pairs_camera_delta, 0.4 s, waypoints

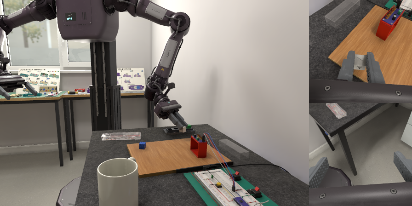R -590 -38 937, 76 59 -26, -44 18 -88, 110. L 111 89 837, 58 68 -46, -71 13 -70, 19. Base. Camera 1052, 0 -98 -18

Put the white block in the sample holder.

R: position x=+0 y=+0 z=+0 rotation rx=-0.1 ry=+0.0 rz=+0.0 | L: position x=-4 y=-12 z=+47 rotation rx=+0.1 ry=-25.2 rz=-5.0 grip=-19 | base forward=+0 left=+0 turn_left=+0.0
